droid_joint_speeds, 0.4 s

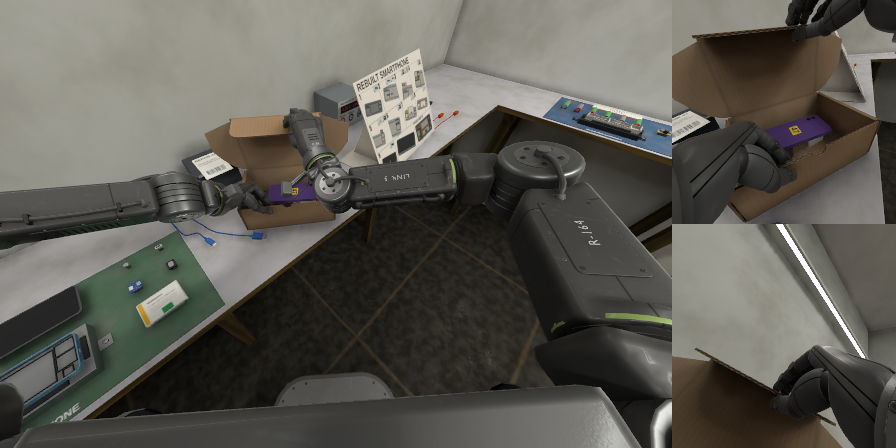R joints 89 22 -102 105 -28 -65 119, 606 73 220, 82 44 -36, 38 4 92, 6, tips 11 30 105, 17 46 105, 4 50 107, -11 51 104, -23 47 93. L joints 106 60 -120 122 52 -32 96, 507 138 69, 1 -54 -84, -100 -2 0, 0, tips 13 -33 104, 17 -44 105, 4 -44 105, -10 -42 102, -22 -43 91. Torso joints 606. Base. Camera 128 -3 471, 63 -4 -78, -6 -100 0

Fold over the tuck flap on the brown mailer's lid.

[0.07, 0.02, 0.02, 0.08, 0.40, 0.04, -0.07, 0.71, 0.001, -0.033, -0.001, 0.000, 0.035, -0.002, 0.000, 0.031, -0.002, 0.002, 0.022, -0.003, 0.001, 0.035, -0.001, 0.01, 0.00, 0.00, 0.01, 0.01, 0.00, -0.01, 1.00, 0.000, 0.000, 0.000, 0.000, 0.000, 0.000, 0.000, 0.000, 0.000, 0.000, 0.000, 0.000, 0.000, 0.000, 0.000, -0.003, 0.000, 0.000, 0.000]
